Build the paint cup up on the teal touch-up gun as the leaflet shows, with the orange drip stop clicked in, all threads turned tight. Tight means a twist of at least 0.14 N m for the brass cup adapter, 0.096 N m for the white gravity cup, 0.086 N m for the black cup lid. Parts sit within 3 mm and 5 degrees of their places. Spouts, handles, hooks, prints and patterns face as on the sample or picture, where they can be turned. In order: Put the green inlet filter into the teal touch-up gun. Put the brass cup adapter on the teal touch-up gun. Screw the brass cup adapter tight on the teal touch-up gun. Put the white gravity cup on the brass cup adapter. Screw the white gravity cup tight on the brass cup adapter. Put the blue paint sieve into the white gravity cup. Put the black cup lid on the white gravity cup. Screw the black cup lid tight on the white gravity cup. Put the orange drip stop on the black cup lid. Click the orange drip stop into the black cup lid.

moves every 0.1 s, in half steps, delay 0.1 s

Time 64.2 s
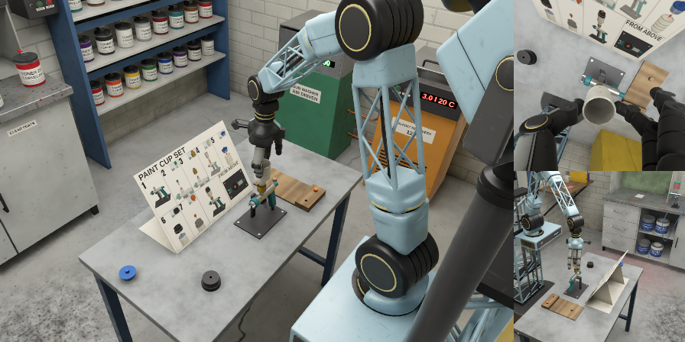C538 R508698510499600501530499596047t500463676i530595677m500534678r470594676e552556430

R500504500500522500500
R500504500500540500500
R500504500500556500500
R500504500500566500500
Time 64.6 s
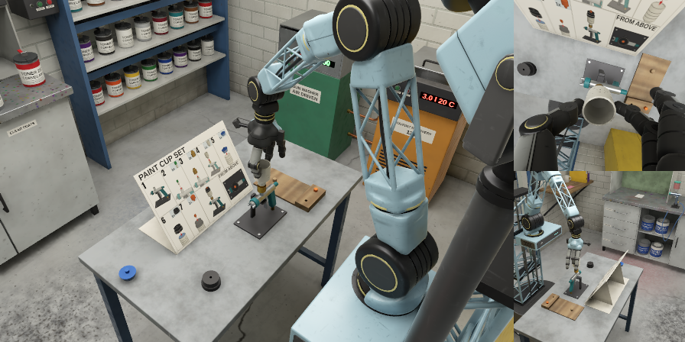C538 R508698510499600501549499587047t500463675i530595677m500534678r470594676e551556430

R502504501500572500500
R500504500500576500500
R500504500500576500500e490500499
R500504500498576499500
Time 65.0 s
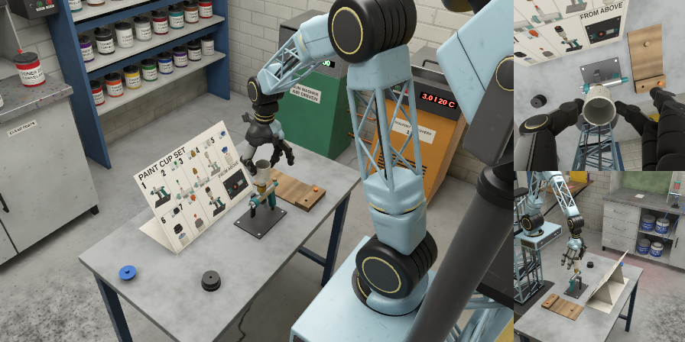C538 R508698509500600501585500552047t500463675i530595677m500534678r470594676e549556428

R500504500498576499500
R500504500500576500500
R501502498500574500500
R501502498500574500500
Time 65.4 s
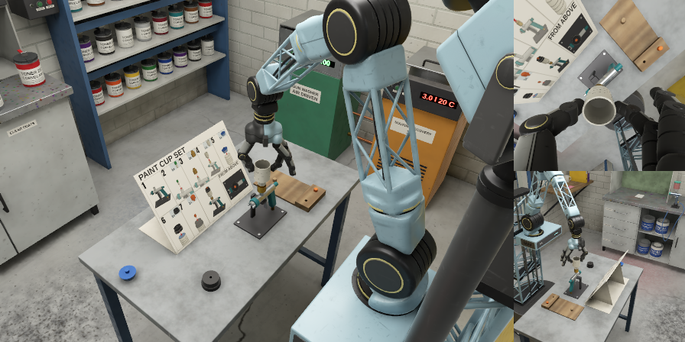C538 R508698509500600501600500501047t500463675i530595677m500534678r470594676e547556428

R500504500500576500500
R500502500500576500500
R500502500500574500500
R500502500500564500500
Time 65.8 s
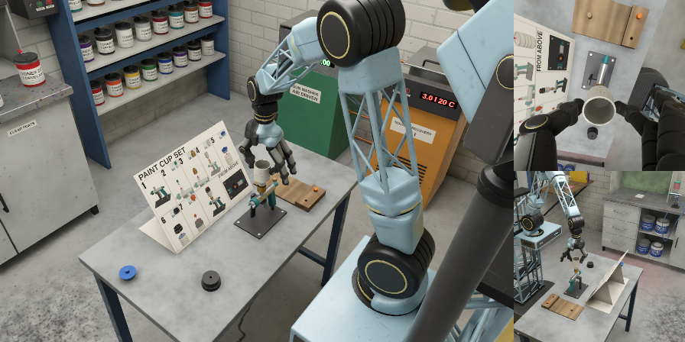C538 R508698509501600500586500449047t500463675i530595677m500534678r470594676e544557426

R500502500500554500500
R500502500500538500500
R500502500500524500500
R500502500500512500500
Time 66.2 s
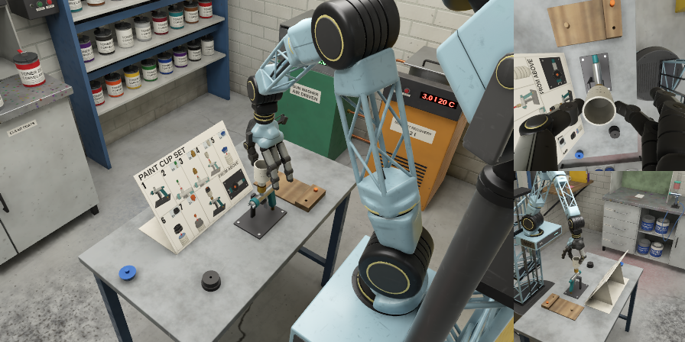C538 R508698509501600500564500423047t500463675i530595677m500534678r470594676e541557425

hold
hold
Rt500511498m500483496
R500502500499498502500t500504499m500494499
R500502500499496502500t500499500m500500501
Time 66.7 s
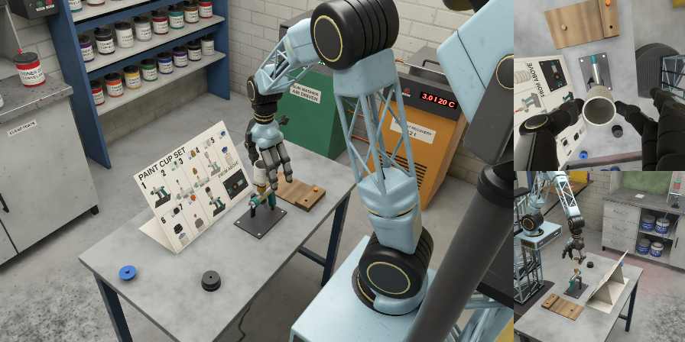C538 R508698509501600500561500421047t500463675i530595677m500534678r470594676e541557425

R500502500500492500500m500501500
R501502498500488500500t500499500
R501502498500484500500t500499500m500500499
R500500500500470500500t500497500i500504498m500503500r500504498
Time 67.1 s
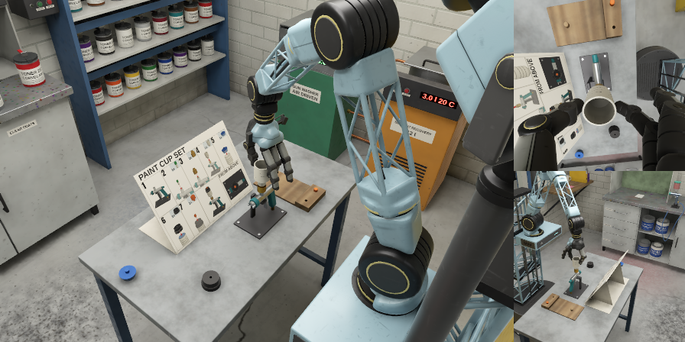C538 R508699509500600500566500425051t500461675i530595677m500536678r470594676e541557425

R500500500500452500500t500494500i500512493m500506500r500512494
R500500500500434500500t500493500i500517491m500506500r500516491
R502500501500422500500t500496500i500519488m500504500r500521488
R500500500500416500500t500499500i500517488m500501500
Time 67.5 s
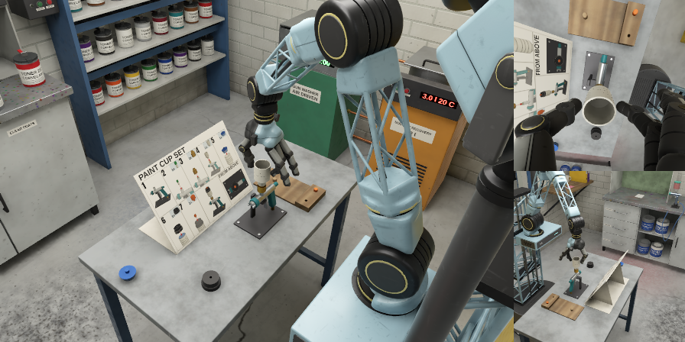C538 R508699509501600500590499455061t500456675i530608670m500541678r470606670e543557426

R500500500500414500500i500512491r500511492
R500500500500414500500i500509493r500508494
R502500501500416500500i500505496
R500500500499416502500
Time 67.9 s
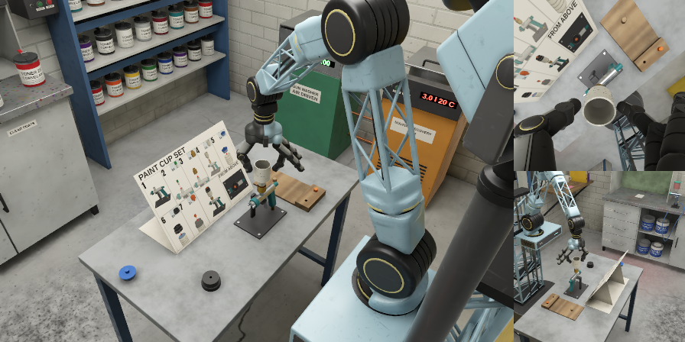C538 R508699509501600500599499516062t500456675i530623658m500542678r470621660e546556428

R500498500499416502500i500501499r500502498
R500498500500416500500
R500498500500416500500
R500500500500416500500
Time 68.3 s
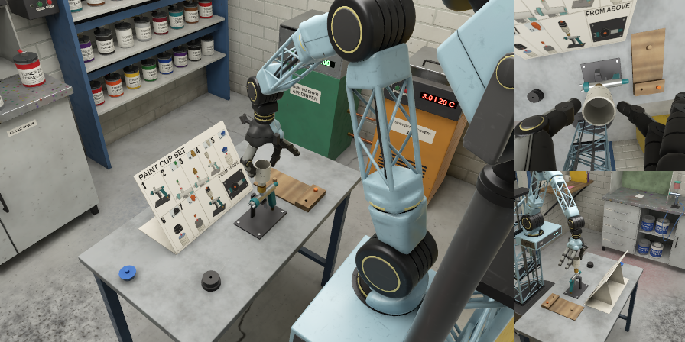C538 R508699509501600500571499570062t500456675i530624658m500542678r470624657e549556429

R502500501500416500500
R500500500500416500500i500502498
R498500499500414500500
R500500500500414500500
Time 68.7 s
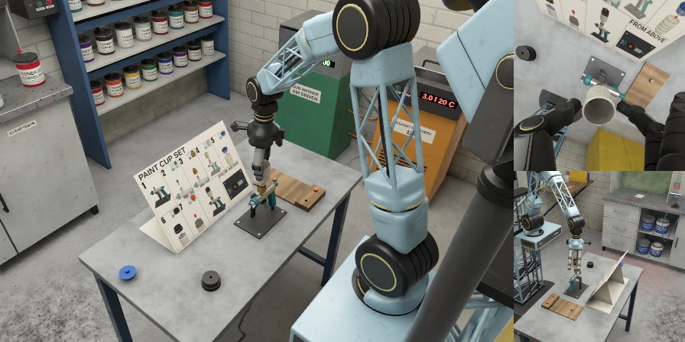C538 R508699509501600500518500598062t500456675i530623658m500542678r470625657e552556431

R502500501500416500500
R500500500500416500500
R500500500500416500500e519500511
R500498500500416500500
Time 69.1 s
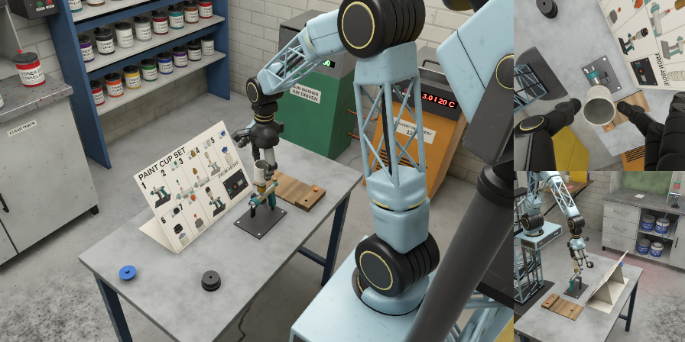C538 R508699510500600501457499590062t500456675i530623659m500542678r470625657e554556432

R502498501498416499500
R498500499498416499500
R498502499500416500500
R501500498499416502500
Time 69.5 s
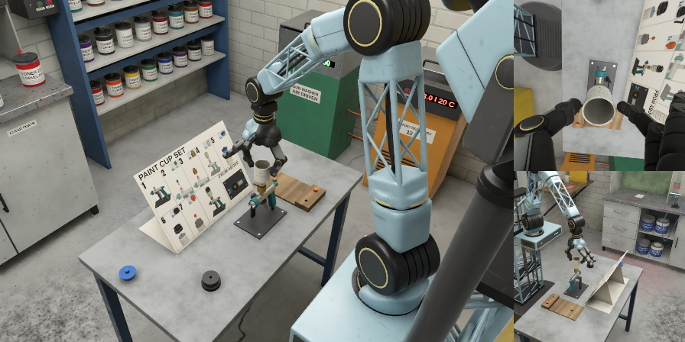C538 R507698510501600500413500549062t500456675i530623659m500542678r470625657e557556435

R503498500500416500500
R500500500500416500500
R500500500500416500500
R500500500498416499500
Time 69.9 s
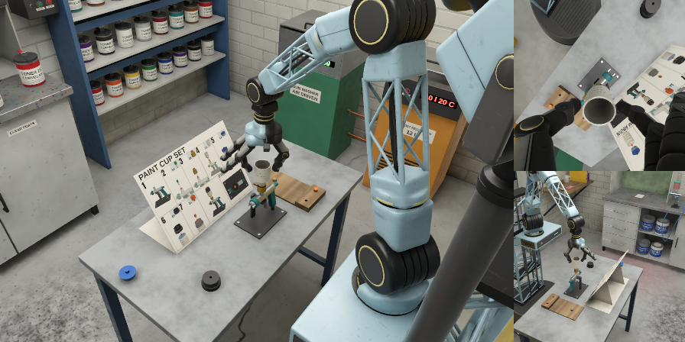C538 R508698509500600501401500490062t500456675i530623659m500542678r470625657e560556436

R500500500498414499500
R500500500500414500500
R500500500500416500500
R500500500500416500500
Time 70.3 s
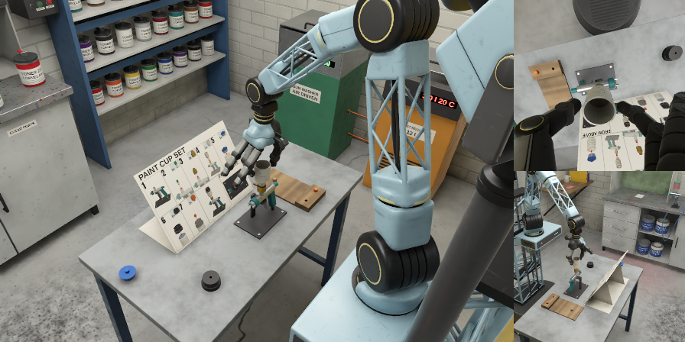C538 R508698509500600500425500434062t500456675i530623659m500542678r470625657e563556438

R500500500500416500500
R501500498500416500500
R501500498500416500500
R500500500500416500500
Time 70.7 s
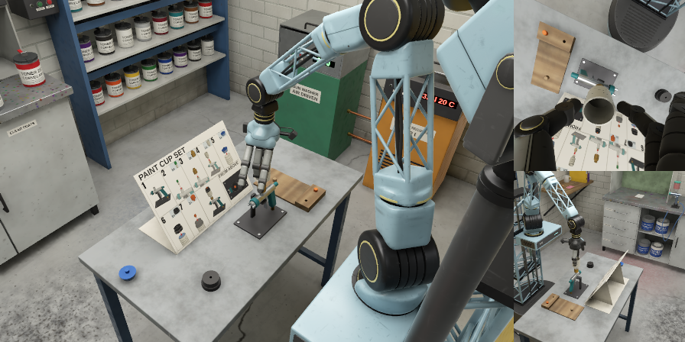C538 R508698509500600500477501403062t500456675i530623659m500542678r470625657e566556440

R502500501500418500500
R502500501500428500500
R500500500498440499500
R498500499500458500500
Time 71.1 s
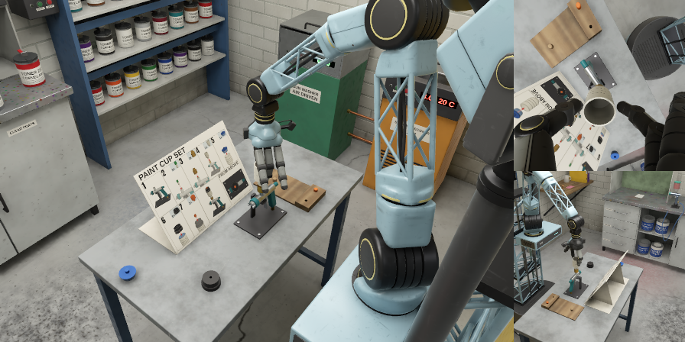C538 R508698509500600500532500405062t500456675i530623659m500542678r470625657e569557442

R500500500500474500500
R500498500500488500500
R500500500500496500500
R500500500
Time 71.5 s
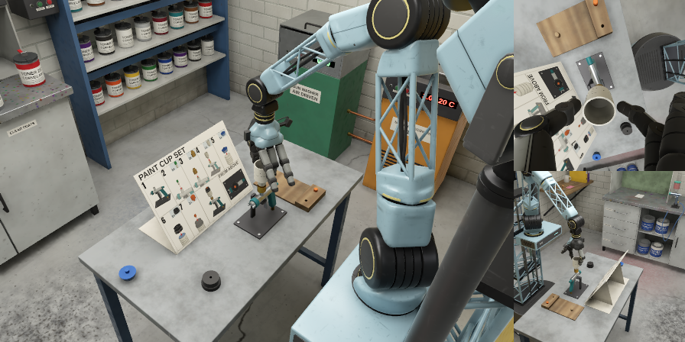C538 R508698509500600500548500412062t500456675i530623659m500542678r470625657e570557443

hold
Rt500501500i500502498m500498500
R500500500500502500500t500505500m500495500
R500500500500504500500
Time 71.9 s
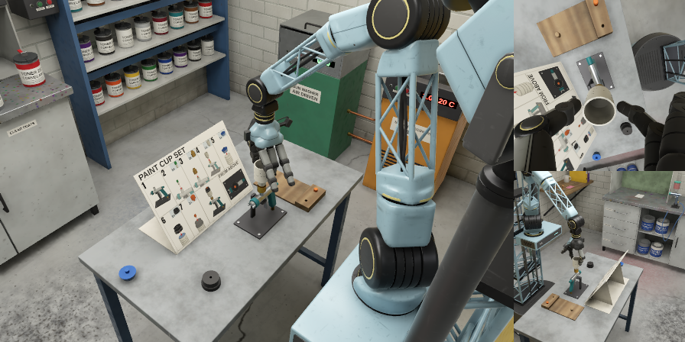C538 R508698509500600500548500412061t500456675i530622659m500541678r470625657e570557443

R500500500500504500500m500495500
R500500500500506500500t500504500m500495500
R500500500500512500500t500504500m500495500
R500500500500518500500t500504500m500501500
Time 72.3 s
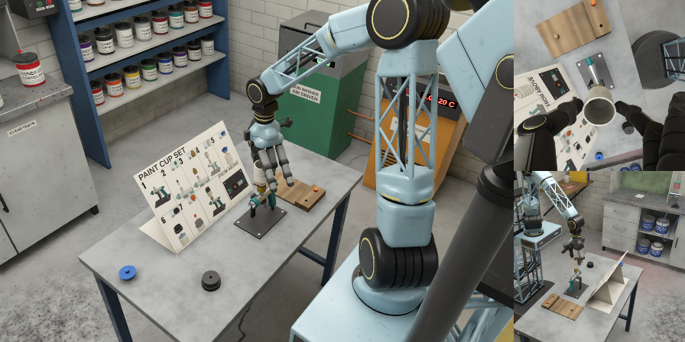C538 R508698509500600500544500410052t500461676i530622660m500536678r470625657e570557443

R498500499500532500500t500502500m500495499
R500500500500548500500t500507499i500499500m500487497r500495505
R501500498500566500500t500512497i500496504m500477494r500493506
R500500500500578500500t500514496i500492506m500477493r500493506
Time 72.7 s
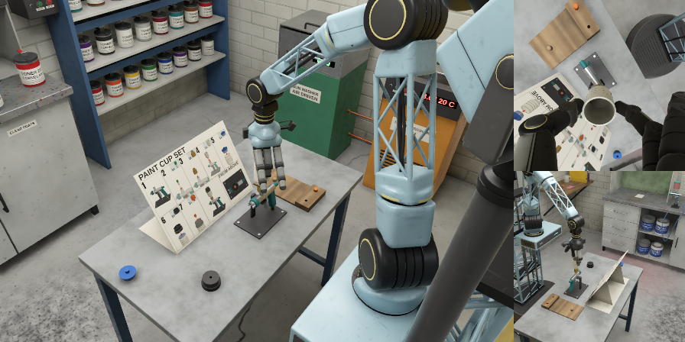C538 R508698509500600500518500402049t500462676i530620661m500535678r470623658e568557442

R500500500500584500500t500515496i500493505m500476493r500492506
R500498500500586500500i500492506r500492506
R500498500500586500500i500492505r500492506
R499500502500584500500i500492505r500492505
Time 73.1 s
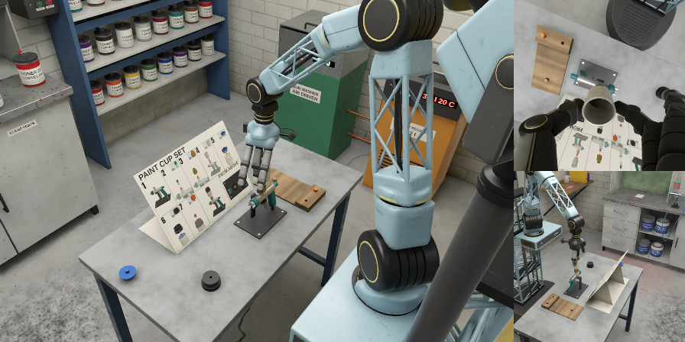C538 R508699509500600500458500409048t500463675i530612668m500534678r470614666e565556440

R499498502500584500500i500496502r500492505
R500498500502584501500i500495503r500492505
R500500500502584501500i500494503r500492505
R500498500500584500500
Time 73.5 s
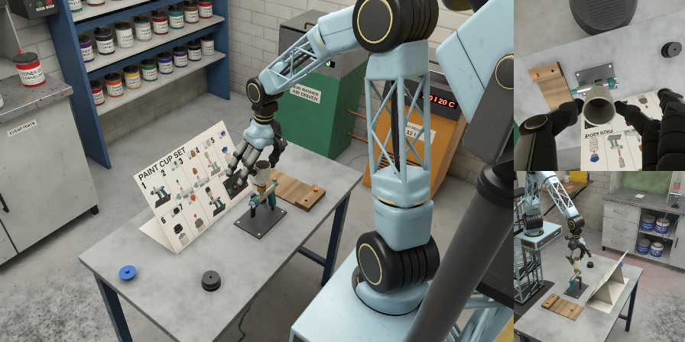C538 R508699509500600500414500450047t500463675i530604672m500534678r470604672e562556438

R500498503500584500500
R502498501500584500500i500496502
R500498500500584500500
R502500501500586500500
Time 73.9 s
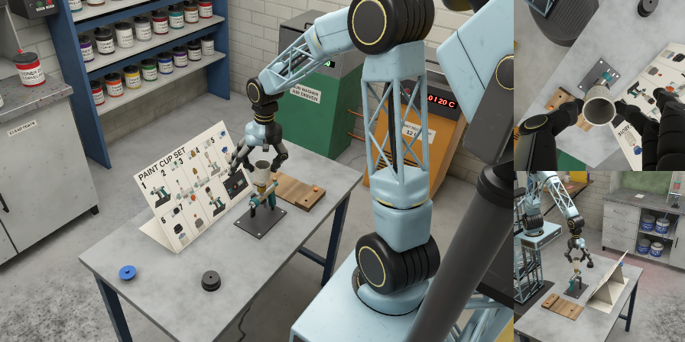C538 R508699509500600500400500508048t500463675i530599675m500534678r470600675e559556436

R502498501500586500500
R500498500500584500500
R500500500500584500500
R502498501500584500500
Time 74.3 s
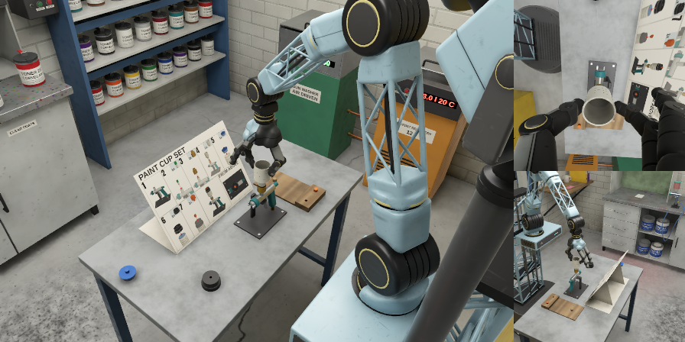C538 R508699509500600500424500565047t500463675i530597676m500534678r470600675e557556434

R502498501500584500500
R502500501500584500500
R500498500500584500500
R500498500500584500500e494500495
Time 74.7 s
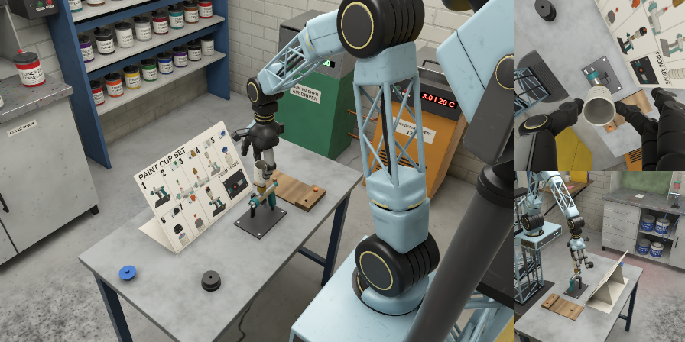C538 R508699510500600500475500597047t500463675i530597676m500534678r470600675e554556433

R503500500500586500500
R503500500500586500500
R500498500500584500500
R500498500500584500500
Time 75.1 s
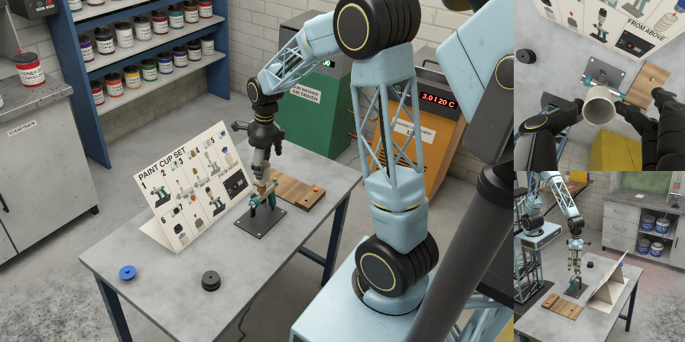C538 R508699510500600500536500593047t500463675i530597676m500534678r470600675e552556431

R501500498500584500500
R501500498500584500500
R501498498500584500500
R500500500500586500500
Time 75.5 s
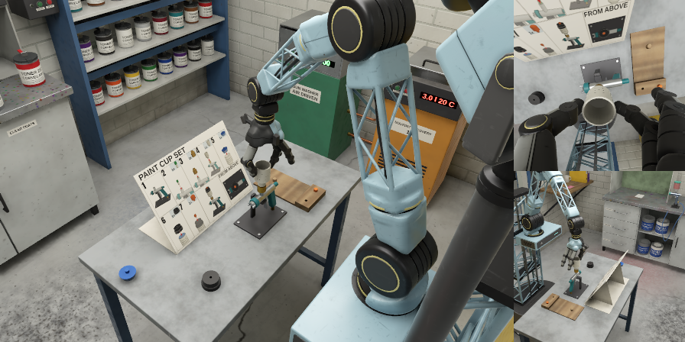C538 R508699510500600500583500556047t500463675i530597676m500534678r470600675e549556430

R500500500500584500500
R500498500500584500500
R501500498500584500500
R501500498500586500500
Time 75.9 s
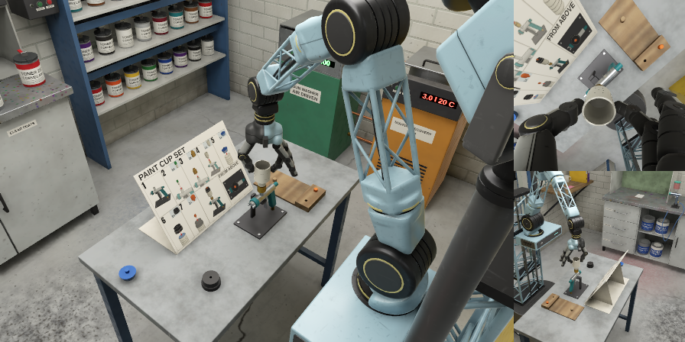C538 R508699510500600500600500497047t500463675i530597676m500534678r470600675e546556428

R500500500500586500500
R500500500500582500500
R498498499500572500500
R498498499500560500500
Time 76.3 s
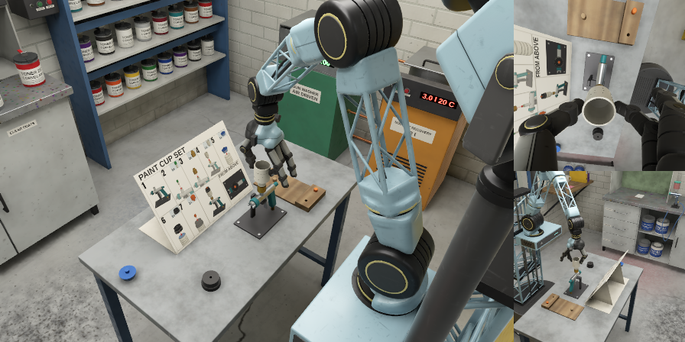C538 R508699509500600500581500441047t500463675i530597676m500534678r470600675e543557426

R500500500500542500500
R500500500500526500500
R500498500500512500500
hold
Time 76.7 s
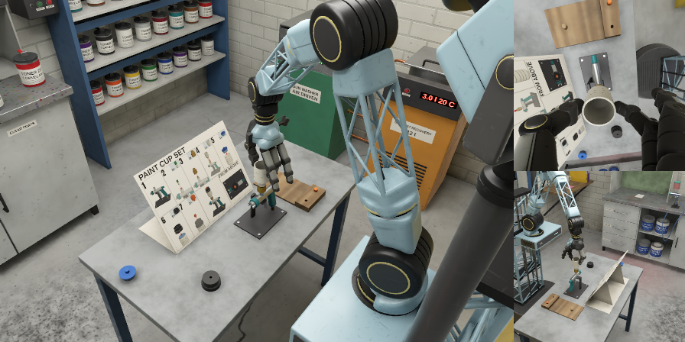C538 R508699509500600500561500421047t500463675i530597676m500534678r470600675e541557425

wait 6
Rt500507498i500499500m500488497
R498498499500498500500t500501500i500501500m500499500
R498498499500494500500t500499500i500501500m500501500
R500498500500492500500i500501500
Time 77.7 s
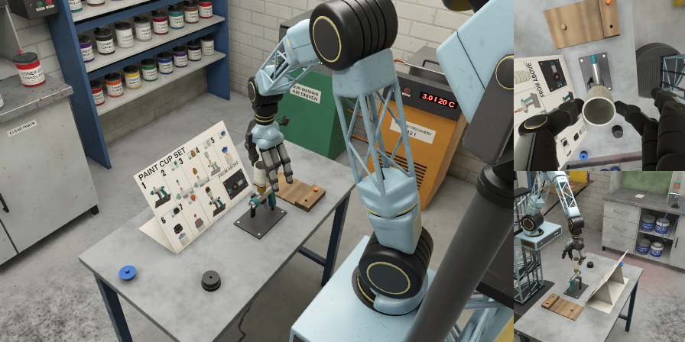C538 R508699509500600500562500421049t500462675i530596676m500535678r470600675e540557425

R500498500500490500500t500499500i500499500m500500499
R500498500500484500500t500499500m500501500
R500500500500470500500t500495500i500501499m500504500r500502499
R501500498500452500500t500493500i500515492m500506500r500513492
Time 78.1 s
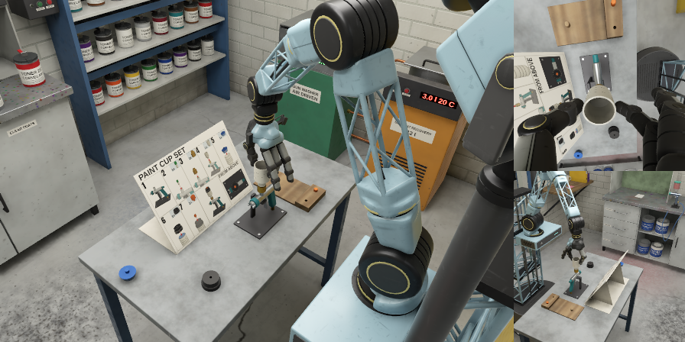C538 R508699509500600500568500427052t500461676i530597676m500537678r470600675e541557425

R503500500500434500500t500495500i500518489m500505500r500518488
R502500501500422500500t500498500i500516490m500503500r500518488
R500500500500416500500i500511492r500512491
R500500500500416500500i500511491r500509493
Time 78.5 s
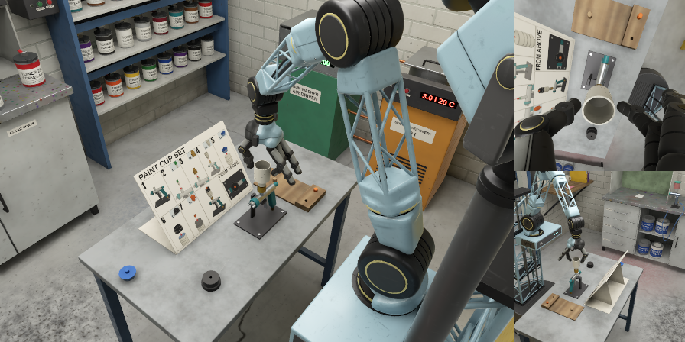C538 R508699509500600500593500463062t500456676i530612667m500542678r470615665e544557426

R500498500500416500500i500509493
R500500500500416500500r500504497
R500500500500414500500i500503497
R500500500500416500500
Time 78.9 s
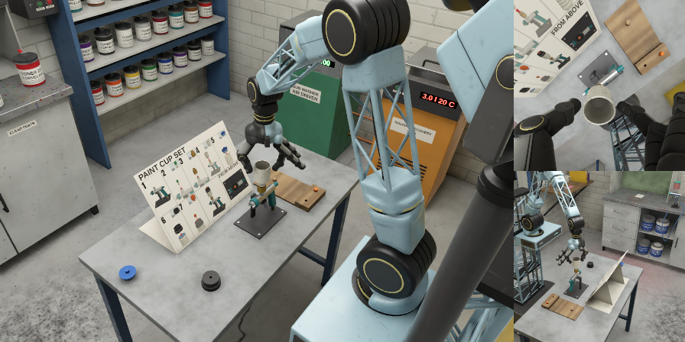C538 R508699509501600501597499523062t500456676i530623658m500542678r470623658e547556428

R502498501500416500500i500501499
R500500500500416500500
R500500500500416500500e521500512
R500500500500416500500
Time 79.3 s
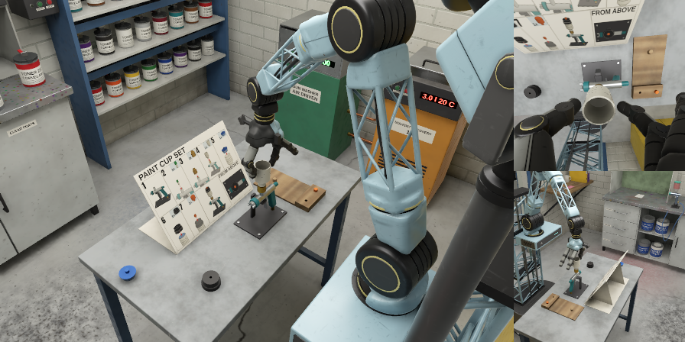C538 R508699509500600501566499575062t500456676i530625657m500542678r470624657e549556429

R502498501500416500500
R500500500498414499500
R498500499498414499500
R500500500500416500500
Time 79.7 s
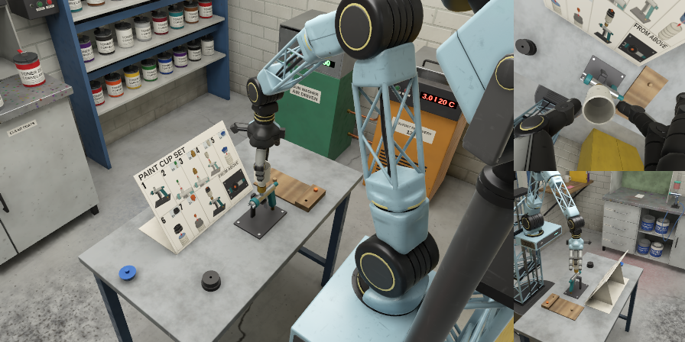C538 R508699509501600501510499600062t500456676i530625657m500542678r470624657e553556432

R500498500499416502500
R500500500500416500500
R499502502500416500500
R500500500500416500500
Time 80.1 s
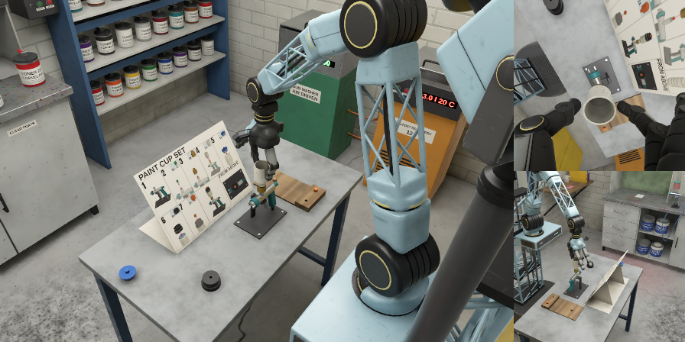C538 R508699510500600500450500587062t500456676i530625657m500542678r470624657e555556433

R501498498500416500500
R501500498500416500500
R500500500498416499500
R500500500498416499500
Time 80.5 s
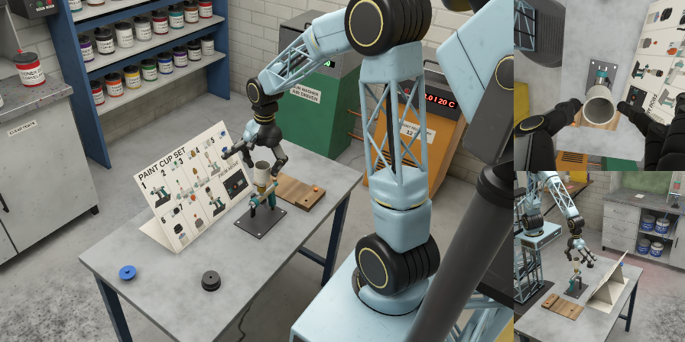C538 R508699509500600501409500542062t500456676i530625657m500542678r470624657e558556435

R500500500500416500500
R500500500500416500500
R500500500500416500500
R500500500500416500500
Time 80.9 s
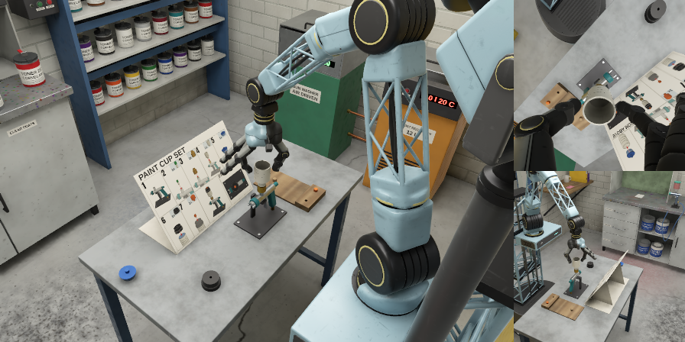C538 R508699509500600500402500482062t500456676i530625657m500542678r470624657e560556436

R501500498500414500500
R500500500500414500500
R500500500500416500500
R502500501500416500500
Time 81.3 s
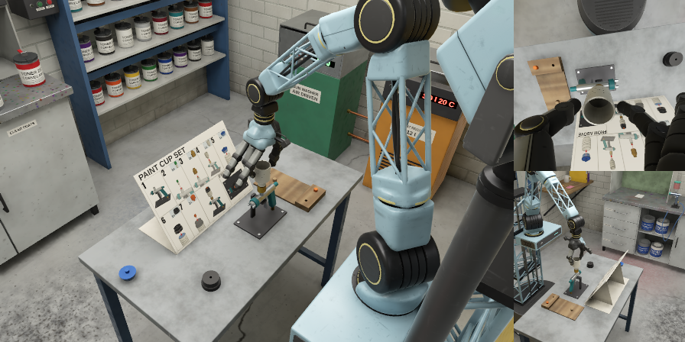C538 R508699509500600500430500428062t500456676i530625657m500542678r470624657e563556438

R501500498500416500500
R500500500500416500500
R500500500498416499500e520504517
R500500500498418499500
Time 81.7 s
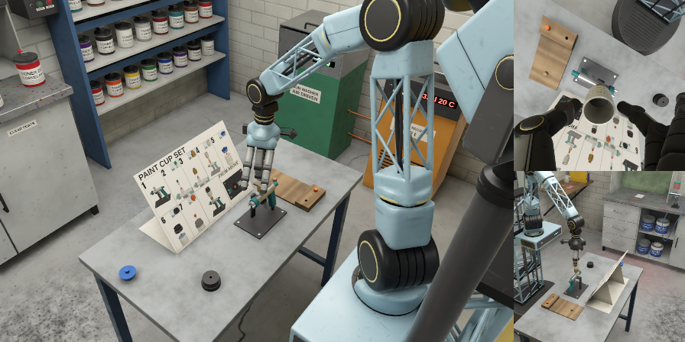C538 R508699509500600500485500401062t500456676i530625657m500542678r470624657e566557440

R502500501500428500500
R500500500500440500500
R500500500500458500500
R500500500500474500500
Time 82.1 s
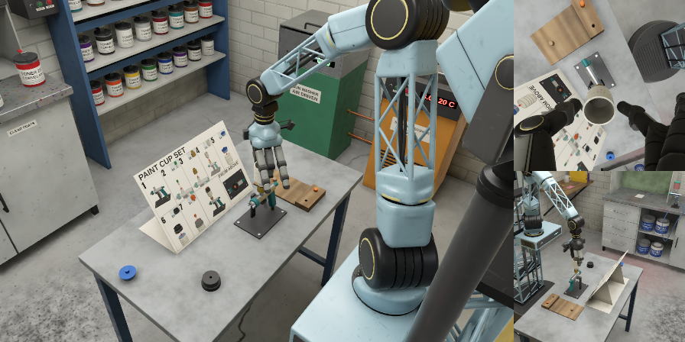C538 R508699509500600500537500407062t500456676i530625657m500542678r470624657e570557443

R500500500500488500500
hold
R500500500
hold
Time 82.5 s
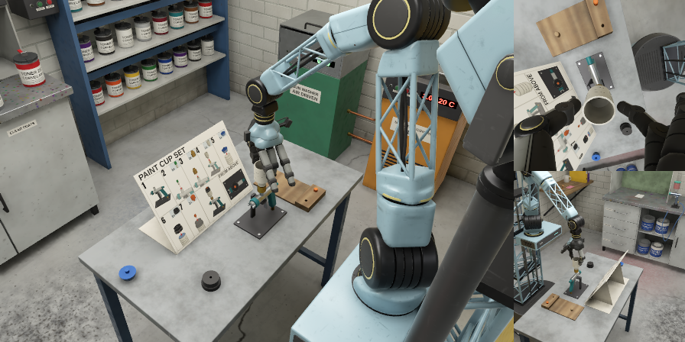C538 R508699509500600500548500412062t500456676i530625657m500542678r470624657e570558444

hold
hold
R500500500500502500500t500503500m500497500
R500500500500504500500t500505500m500495500
R500500500500504500500
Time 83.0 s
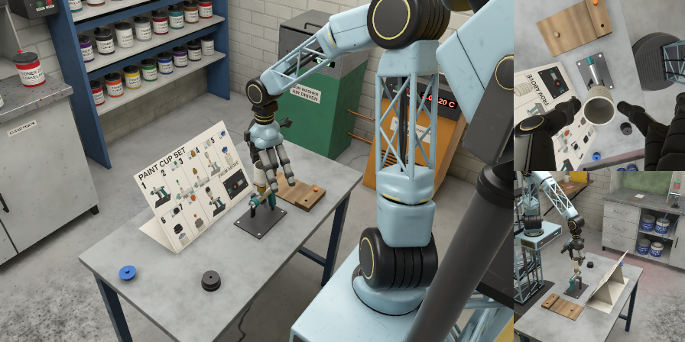C538 R508699509500600500548500412062t500456676i530625657m500542678r470624657e570558443

R500500500500506500500t500505500m500495500
R500500500500510500500t500505500m500495500
R500500500500518500500m500495500
R500500500500534500500t500499500m500499500
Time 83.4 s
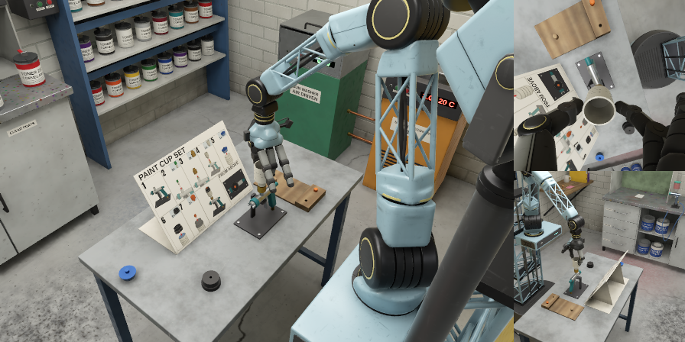C538 R508699509500600500543500410051t500461676i530625657m500536678r470624657e570558443

R500500500500550500500t500505499i500498502m500492498r500498502
R498500499500566500500t500510498i500493506m500483496r500493506
R500500500502578501500t500515496m500477493
R500498500502584501500i500492506r500492506
